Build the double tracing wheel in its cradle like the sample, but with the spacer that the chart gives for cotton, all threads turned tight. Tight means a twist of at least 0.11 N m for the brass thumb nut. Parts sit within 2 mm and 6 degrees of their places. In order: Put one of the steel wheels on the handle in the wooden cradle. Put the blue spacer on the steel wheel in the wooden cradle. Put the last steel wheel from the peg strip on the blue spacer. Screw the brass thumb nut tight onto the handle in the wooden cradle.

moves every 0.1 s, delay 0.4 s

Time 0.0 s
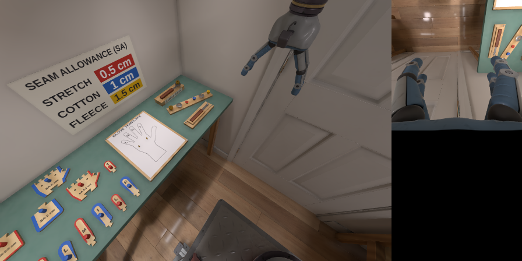C555 R559559337500600500420499560126t518426647i518574647m482574647r482426647e554469247

hold
R497503504500498500500t500504500i500496500m500496500r500504500
R493509510500495500500t500507500i500493500m500493500r500507500
R489516517500491500500t500510500i500490500m500490500r500510500
R486520522500487500500t500510500i500490500m500490500r500510500
R481525529500485500500t500509500i500490500m500490500r500510500
R477529534500484500500t500507500i500489500m500489500r500511500
R476533537500484500500t500505500i500489500m500489500r500511500
R475533538501484500500t500505500i500489500m500489500r500511500
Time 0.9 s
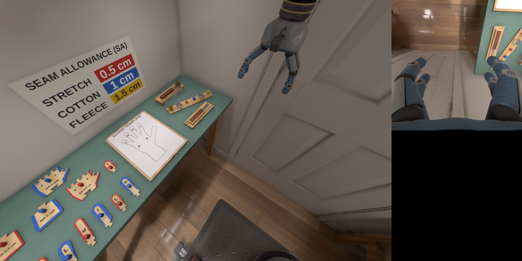C555 R556564342500600500415500553114t518435647i518565647m482565647r482435647e554470251

R475534538501485500500t500506500i500489500m500489500r500511500
R475533538500485500500t500507500i500489500m500489500r500511500
R475534538500484500500t500508500i500489500m500489500r500511500
R475534538501484501500t500509500i500489500m500489500r500511500
R475534538501484501500t500509500i500488500m500488500r500512500
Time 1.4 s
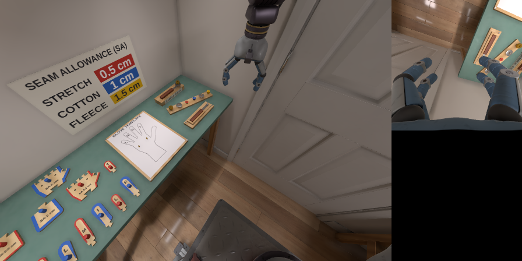C555 R544579359500600500404500528087t518445647i518549647m482549647r482451647e550480270

R475534539501484500500t500509500i500488500m500488500r500512500
R475534538500484500500t500509500i500488500m500488500r500512500
R475534537500485500500t500510500i500494500m500494500r500506500
R476536537501485500500t500510500i500494500m500494500r500506500
R476536537501485500500t500511500
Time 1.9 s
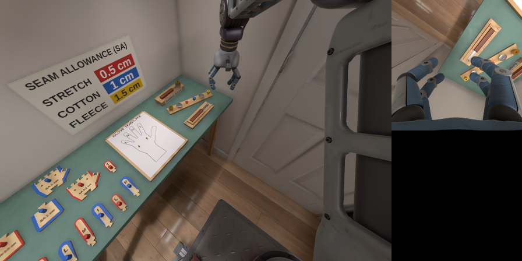C555 R531596379500600500400500500058t518458647i518533647m482533647r482467647e543496290

R478536534501484500500t500506500
R481534529500484500500t500506500
R485529522500484500500t500503499i500496499m500496499r500504499
R488525518501485501500t500503500i500500499m500500499r500500499
R492518514501486501500
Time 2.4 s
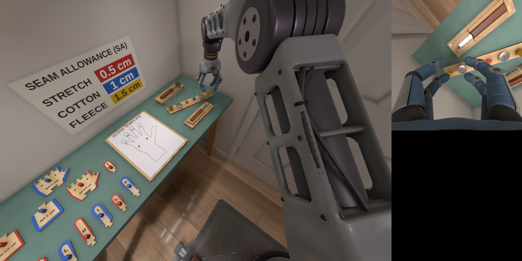C555 R519614398500600499404500473033t518474647i518522647m482522647r482478647e535522307

R495513510500489500500t500501500
R497507505500493500500
hold
hold
hold
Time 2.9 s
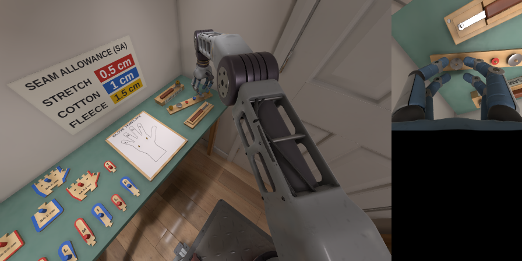C555 R513627407500600500414500448027t518478647i518521646m482521646r482479646e531548316

R500501500r500499500
R500507501t500503500i500497500m500497500r500503500
R500514501t500506498i500493498m500493498r500507498
R501518501t500501500i500500501m500500501r500500501
R501516500t500500501i500501500m500501500r500499500
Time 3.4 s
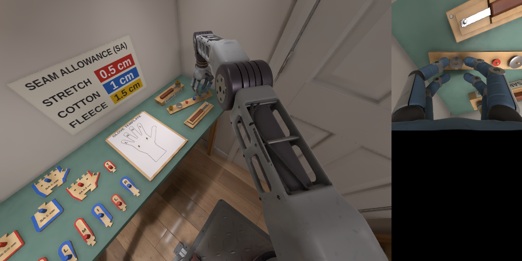C555 R512628408500600500416500445027t518478647i518522646m482522646r482478646e531553317

R501512500t500506498i500491497m500491497r500509497
R500507500t500500501i500500501m500500501r500501500
Rt500499500i500501501m500501501
hold
hold
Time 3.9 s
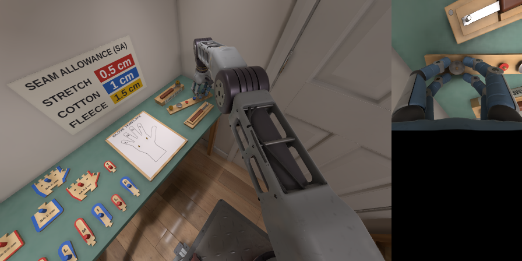C555 R512635408500600500416500445022t518481647i518520646m482520646r482480646e531557317

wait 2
Rt500503500i500497500m500497500r500502500
Rt500505500i500495500m500495500r500504500
hold
Rt500505500i500495500m500495500r500504500
Rt500505500i500495500m500495500r500504500
Rt500499500i500498500m500499500
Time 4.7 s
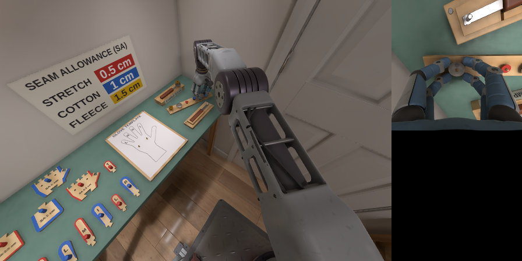C555 R512636408500600500416500445021t518482646i518519647m482519647r482482646e531557317

R500501500t500502499i500496498m500496498r500503499
Rt500505497i500491496m500491496r500507497
Rt500509496i500489495m500488495r500510495
Rt500507498i500492497m500492497r500508497
R500499500
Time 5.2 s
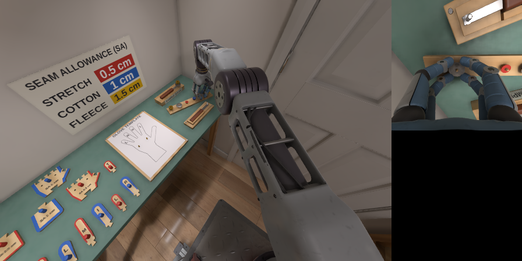C555 R512636408500600500416500445011t518487647i518514647m482514647r482486647e531557317

R500496500t499504498
R500491500500499500500
R500486500500496500500
R500483496500493500500
R502482487500492500500
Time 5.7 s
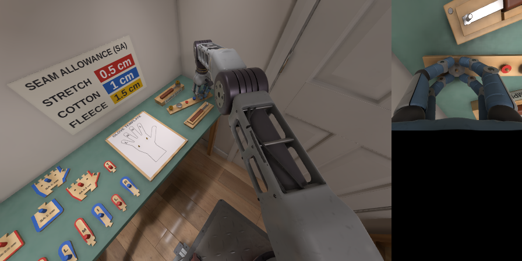C555 R512636408500600500416500445007t519489646i518512646m482512646r482487646e531558317

R503485478500492500500
R505491472500493500500
R504498473500493500500t500506498i500491497m500492497r500509497
R504499477500495500500m500491497r500510496
R502500485500497500500t500507498i500490496m500491496
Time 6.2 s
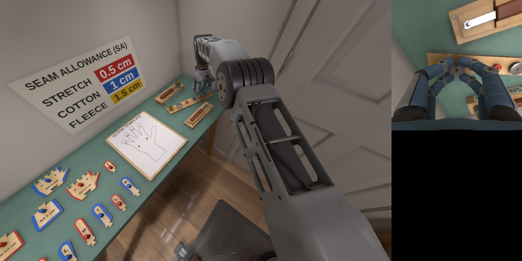C555 R513629406500600500421500439008t519488646i518512646m482512646r482487646e531548316

Rr500510496
Rm500492497
hold
hold
R507501493
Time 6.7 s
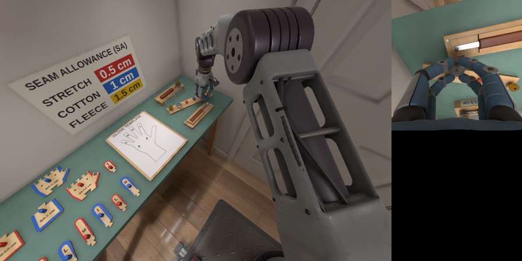C555 R515627395500600501427500431006t519489645i518511646m482511646r482489645e532528309

R513502486
R515502484
R511503487
R506505493
R502506497
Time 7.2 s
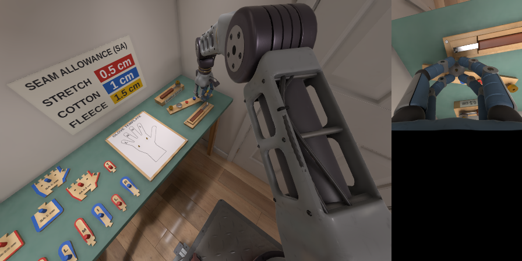C555 R515628394500600500428500431005t519490646i518511646m482510645r482489645e532527309

R500507500
R500505500
R500506501
R500506500
R500507500
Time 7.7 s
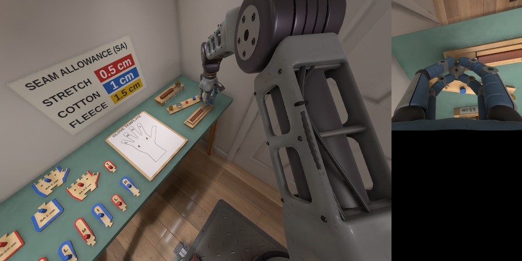C555 R520630388500600500428500431005t519490646i518511646m482510645r482489645e535521307

R500507500
Rt498506497i501491496m501493497r501509496
hold
hold
Ri501491497m501493498r501508497
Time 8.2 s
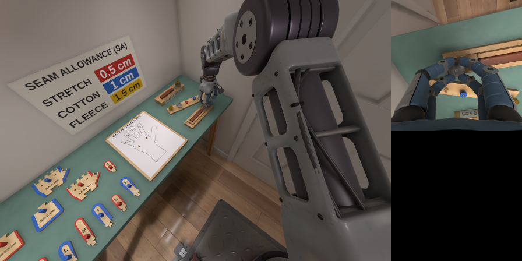C555 R520633389500600500428500431005t519490646i518511646m482510645r482489645e535523308

Ri501491496m501493497r501508497
Rt499503499i501495499m501496499r501504499
Rt500499500i500499500m500499500r500501500
Ri500501500m500500499r500499500
Rm500501499
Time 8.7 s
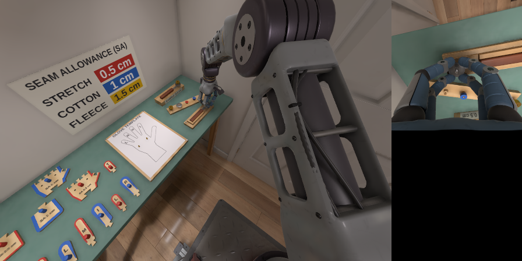C555 R520634389500600500428500431005t519490645i518511646m482511646r482489645e535524308

Rt500499499i500501499r500499499
Rt500499500m500501500
Rt500494500i500505499m500505500r500495499
Rt499491501i500508500m500510501r500491501
Rt499489501i500510501m500511501r500489502
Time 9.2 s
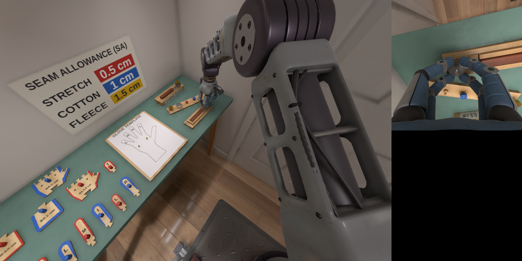C555 R520634389500600500428500431009t519488646i518513646m482512646r482487646e535524308

Rt499495501i500506501m500506501r500494502
R500497500i500502501r500499501
R500492500t500501500m500499500
R498484501500501500500t500501500i500499500m500499500
R495478504500504500500
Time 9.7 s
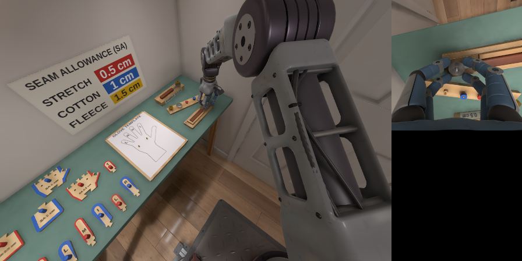C555 R520634389500600500428500431025t519479646i518520646m482520646r482479646e535524308

R486479512500506500500
R473489523500507500500
R463499530500508499500
R463503531500508499500
R469503526500507500500
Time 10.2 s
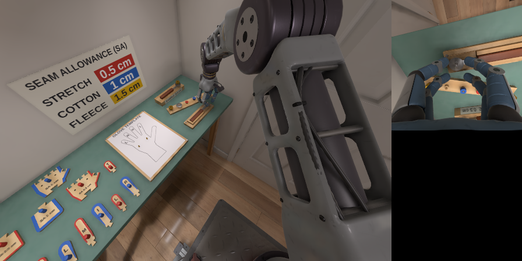C555 R519628389500600500426500433028t518478647i518522647m482522646r482478647e534522307

R476504521500505501500
R483503514500503501500
hold
hold
hold
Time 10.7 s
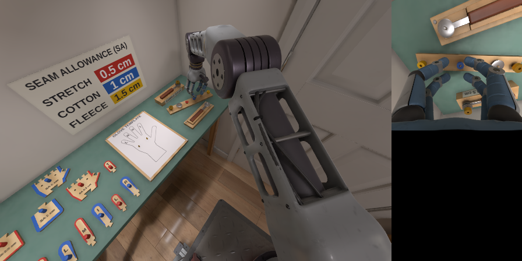C555 R504626402501600500418500443027t518478647i518522646m482522646r482478647e526542313

hold
R500508500
R500515500
R500519500
R500516501
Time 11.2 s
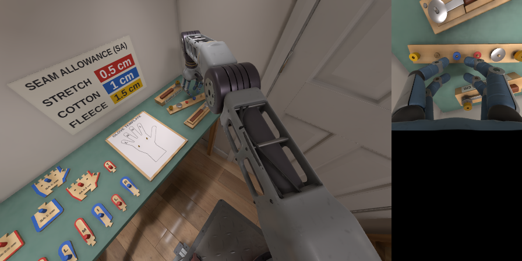C555 R499627405500600500417500445027t518478647i518522646m482522646r482478647e524554315

R500513501
R500508500
R500503500
hold
hold
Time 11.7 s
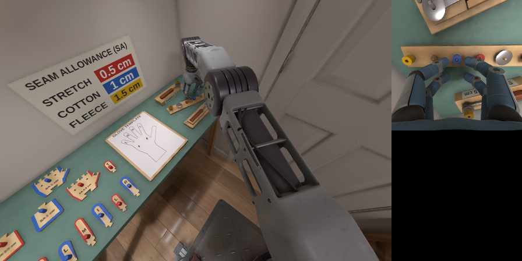C555 R499633406500600500417500445027t518478647i518522646m482522646r482478647e524557315

hold
Rt500504500i500497500m500497500r500504500
Rt500505500i500495500m500495500r500505500
Rt500505500r500505500
Rt500505500i500495500m500495500r500505500
Rt500505500i500495500m500495500r500505500
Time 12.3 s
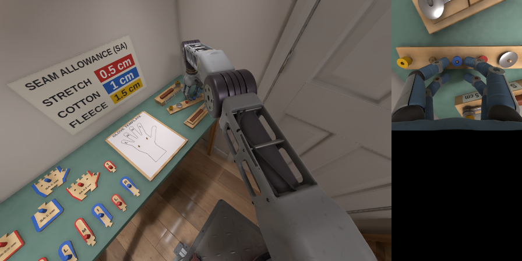C555 R499635406500600500417500445027t518478647i518522646m482522646r482478647e524558316

Rt500502500i500498500
Rt500503498i500495498m500497498r500504498
Rt500506497i500490496m500493497r500508497
Rt500509496i500486494m500490495r500511495
hold
